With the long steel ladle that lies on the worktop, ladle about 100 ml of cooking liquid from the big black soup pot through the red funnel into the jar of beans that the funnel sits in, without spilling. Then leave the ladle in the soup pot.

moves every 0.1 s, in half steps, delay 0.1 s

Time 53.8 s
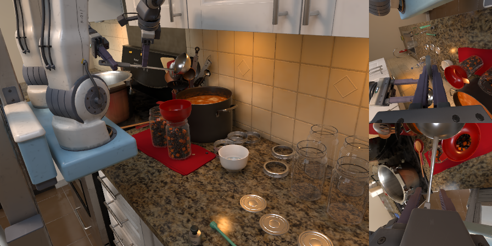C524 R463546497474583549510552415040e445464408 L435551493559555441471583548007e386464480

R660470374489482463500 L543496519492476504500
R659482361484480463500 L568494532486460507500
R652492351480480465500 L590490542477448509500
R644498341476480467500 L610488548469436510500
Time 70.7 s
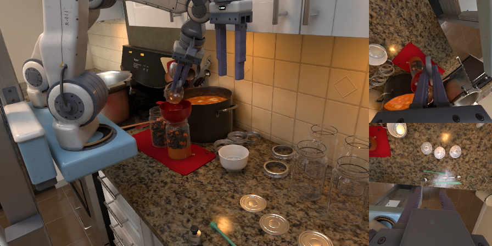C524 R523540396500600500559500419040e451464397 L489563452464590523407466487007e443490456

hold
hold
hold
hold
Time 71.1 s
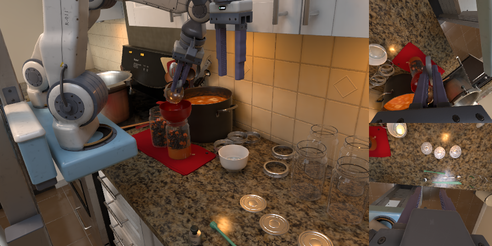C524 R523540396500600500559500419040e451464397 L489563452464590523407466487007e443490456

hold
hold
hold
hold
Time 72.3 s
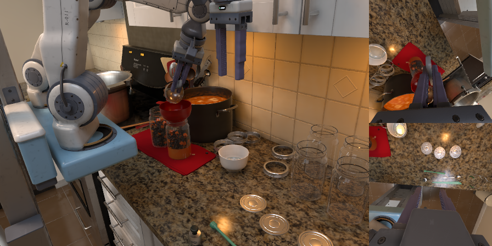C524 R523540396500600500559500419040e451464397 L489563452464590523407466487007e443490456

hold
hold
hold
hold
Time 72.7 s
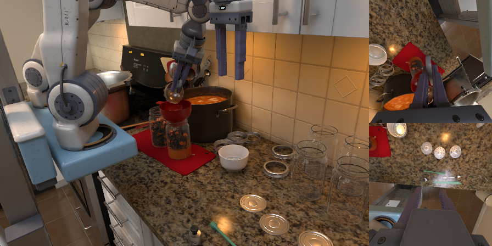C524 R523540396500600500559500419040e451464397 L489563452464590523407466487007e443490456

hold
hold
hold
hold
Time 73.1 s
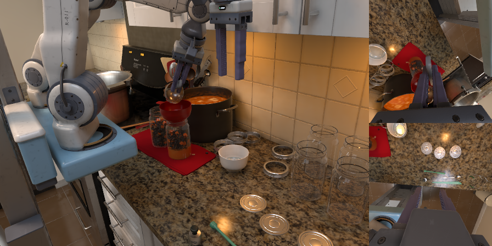C524 R523540396500600500559500419040e451464397 L489563452464590523407466487007e443490456

hold
hold
hold
hold
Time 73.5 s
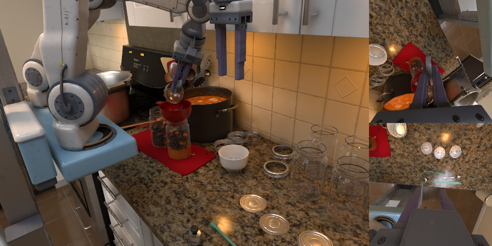C524 R523540396500600500559500419040e451464397 L489563452464590523407466487007e443490456

hold
hold
hold
hold
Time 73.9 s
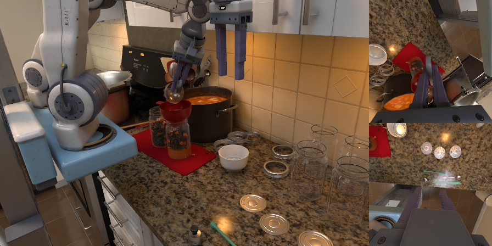C524 R523540396500600500559500419040e451464397 L489563452464590523407466487007e443490456

hold
hold
hold
hold
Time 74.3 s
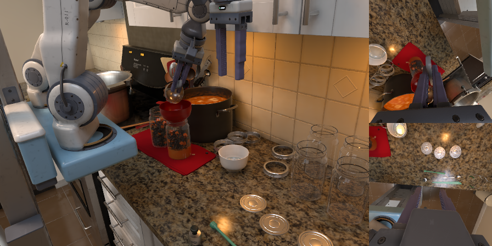C524 R523540396500600500559500419040e451464397 L489563452464590523407466487007e443490456

hold
hold
hold
hold
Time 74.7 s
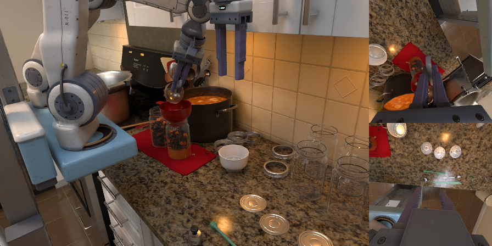C524 R523540396500600500559500419040e451464397 L489563452464590523407466487007e443490456

hold
hold
hold
L499496502501500498500
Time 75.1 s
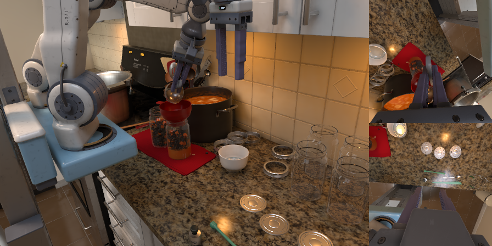C524 R523540396500600500559500419040e451464397 L489563452464590523407466487007e443490456

L498490503498498496500
L493474507492498487500
L485456512482496476500
L475438519474496463500
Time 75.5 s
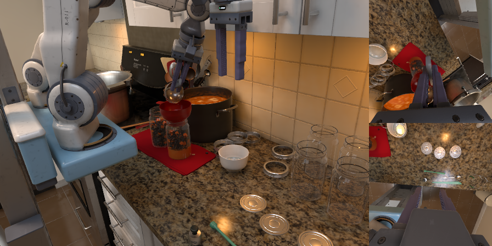C524 R523540396500600500559500419040e451464397 L489562452465591522406468487007e441488457

L466422528468494454500
L460414534463492448500
L456412540459490446500
L450414546458488445500
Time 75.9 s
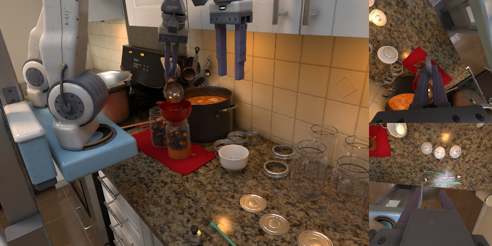C524 R523540396500600501559500419040e451464397 L484550457489599502401490488007e416470468

L447418553458486445500
L444426561457486446500
L446432569457486449500
L452444581461488454500
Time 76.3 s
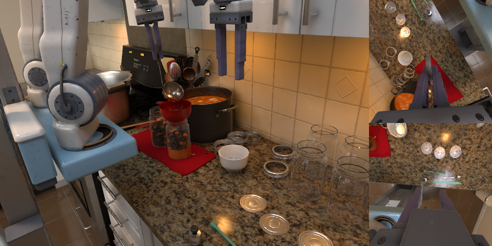C524 R523540396500600501559500419040e451464397 L476538465519595477403515480007e389463472

L459456593464492456500
L467472606468492459500
L474490617470492458500
L483514631474486456500
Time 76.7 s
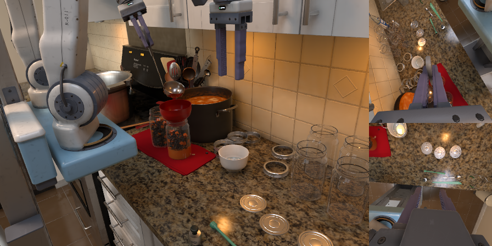C524 R523540396500600501559500419040e451464397 L470532477539583461409529472007e381463470

L494538641478482454500
L508566648483476454500
L521590647488474458500
L531612632491476467500
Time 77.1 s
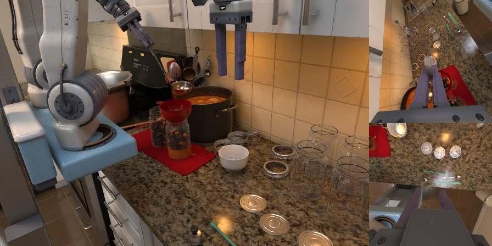C524 R523540396500600501559500419040e451464397 L469536497560565454420545460007e387463476

L537624610496480478500
L541626586
L544620566498494496500
L548608554499498502500
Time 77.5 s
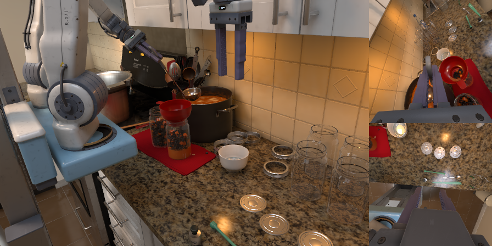C524 R523540396500600501559500419040e451464397 L475555517575552459434554449007e402471502

L551598549497498505500
L552588548497498505500
L551582546497498505500
L547580544496500507500
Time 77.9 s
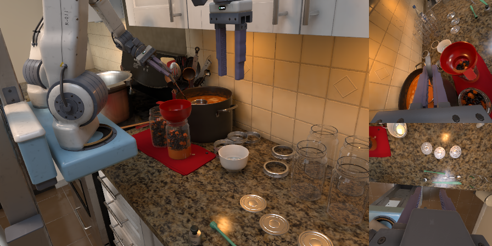C524 R523540396500600501559500419040e451464397 L483571525574553458433552447007e412481515

L542576538494500505500
L534570528494500505500
L523564520
L510552510
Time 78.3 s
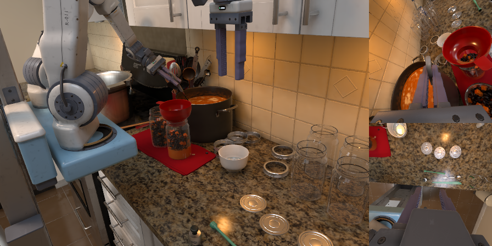C524 R523540396500600500559500419040e451464397 L490582531572554456431548446007e419491522

L500544500
L492538494
L488534492
L490526493
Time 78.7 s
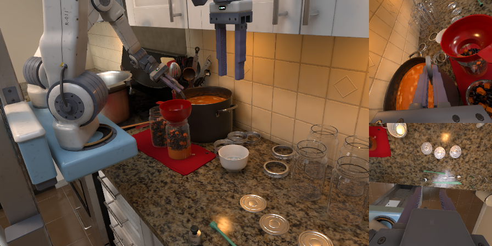C524 R523540396500600500559500419040e451464397 L490589531572554457431548445007e421494525

L492518494
hold
hold
hold
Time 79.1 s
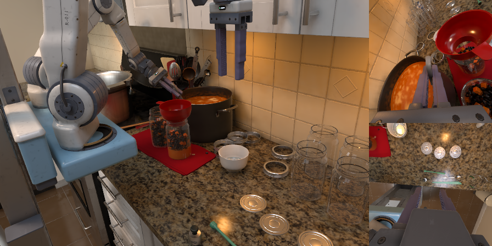C524 R523540396500600500559500419040e451464397 L489593530572554457431548445007e421496526

hold
L501500498498500499523
hold
L497498501
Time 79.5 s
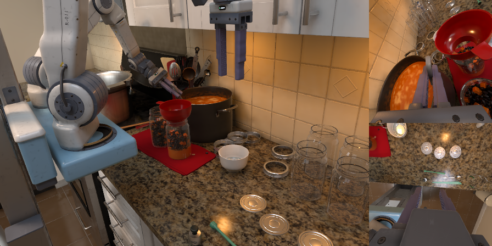C524 R523540396500600500559500419040e451464397 L489593530572554456431548445012e421496526

L490492508
L472478517
L454460529
L436444537
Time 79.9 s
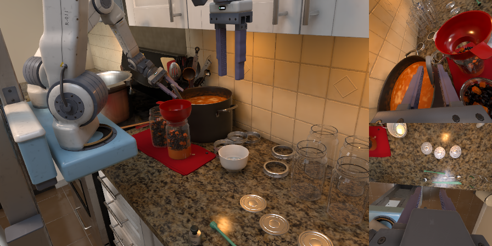C524 R523540396500600500559500419040e451464397 L488592531572553456432548445030e420496526

L429432541
L426424542
L429420541499502502500
L438424538
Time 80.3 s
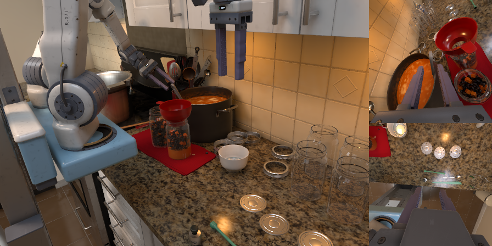C524 R523540396500600500559500419040e451464397 L478582537572553456432548445030e411490526

L448432530
L464450521
L478468511500500500500
L488484507
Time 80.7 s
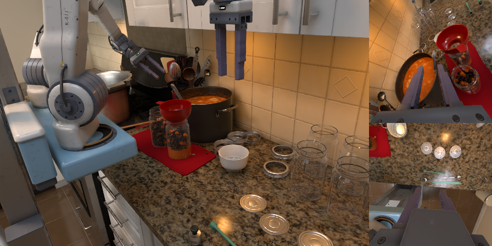C524 R523540396500600500559500419040e451464397 L469571543572554456431547445030e404485523

hold
hold
hold
hold
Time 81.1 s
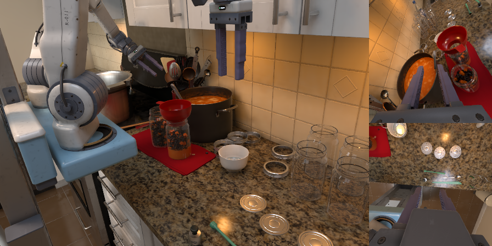C524 R523540396500600500559500419040e451464397 L467569543572554456431547445030e403484523

hold
hold
hold
hold
